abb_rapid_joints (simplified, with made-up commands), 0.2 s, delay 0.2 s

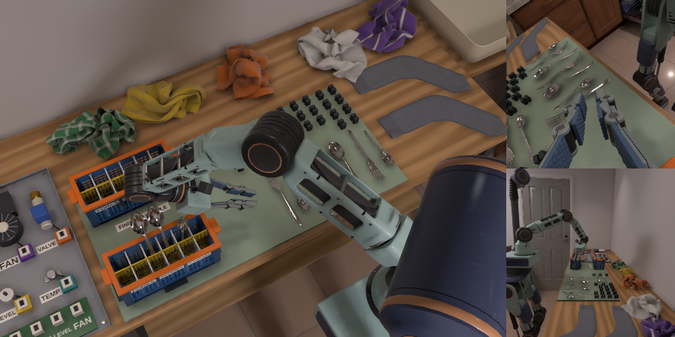R joints -27 60 20 78 -39 102 -1, 413 153 985, -25 -80 -54, -90 40 -16, 16. Torso joints 431. Base. Camera -107 456 2134, 44 -27 -86, -49 -87 2
MoveAbsJ [-27.1,60.0,20.4,78.2,-39.4,101.6,-1.4], v10, fine, tool0;
g_MoveTo 16.0;
Set_torso [431.1];
Set_base [0.0,0.0,0.0];

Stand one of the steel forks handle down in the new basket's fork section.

MoveAbsJ [-10.0,63.3,16.8,69.0,-21.6,102.0,4.1], v400, fine, tool0;
Set_base [0.0,-0.1,0.0];
